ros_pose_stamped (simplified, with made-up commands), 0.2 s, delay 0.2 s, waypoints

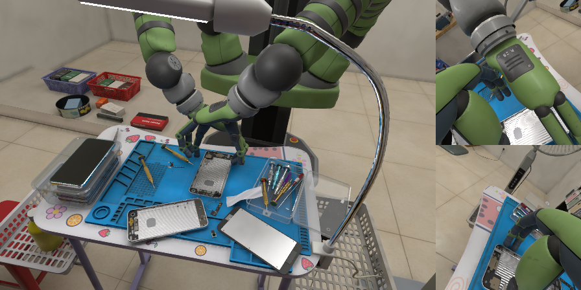R 585 -61 20, 0 5 -100, -4 100 5, 84, tips 15 -12 144, 24 88 144, 6 87 144. L 649 -48 76, 0 0 -100, -3 100 0, 104, tips 15 19 143, 23 -100 144, 6 -100 144. Camera 1110 80 477, -76 -20 -61, -28 96 3
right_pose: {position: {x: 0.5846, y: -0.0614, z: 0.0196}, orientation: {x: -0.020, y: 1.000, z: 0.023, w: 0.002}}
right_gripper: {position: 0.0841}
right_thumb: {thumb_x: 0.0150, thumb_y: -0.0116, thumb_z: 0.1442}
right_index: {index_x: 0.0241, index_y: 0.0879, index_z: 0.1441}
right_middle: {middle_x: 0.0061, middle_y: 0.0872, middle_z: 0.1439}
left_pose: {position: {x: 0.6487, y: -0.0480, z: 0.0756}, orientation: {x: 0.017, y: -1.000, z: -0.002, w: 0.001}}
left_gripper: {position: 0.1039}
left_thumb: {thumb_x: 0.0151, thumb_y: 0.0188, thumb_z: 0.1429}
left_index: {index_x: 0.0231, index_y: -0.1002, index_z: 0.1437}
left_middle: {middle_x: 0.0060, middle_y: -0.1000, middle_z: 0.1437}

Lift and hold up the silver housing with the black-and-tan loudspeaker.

right_pose: {position: {x: 0.5842, y: -0.0597, z: 0.0178}, orientation: {x: -0.021, y: 0.999, z: 0.028, w: 0.001}}
right_gripper: {position: 0.0635}
right_thumb: {thumb_x: 0.0149, thumb_y: -0.0009, thumb_z: 0.1449}
right_index: {index_x: 0.0241, index_y: 0.0759, index_z: 0.1441}
right_middle: {middle_x: 0.0061, middle_y: 0.0827, middle_z: 0.1438}
left_pose: {position: {x: 0.6489, y: -0.0481, z: 0.0755}, orientation: {x: 0.021, y: -1.000, z: 0.002, w: 0.001}}
left_gripper: {position: 0.1036}
left_thumb: {thumb_x: 0.0150, thumb_y: 0.0182, thumb_z: 0.1424}
left_index: {index_x: 0.0231, index_y: -0.1005, index_z: 0.1436}
left_middle: {middle_x: 0.0060, middle_y: -0.0997, middle_z: 0.1435}
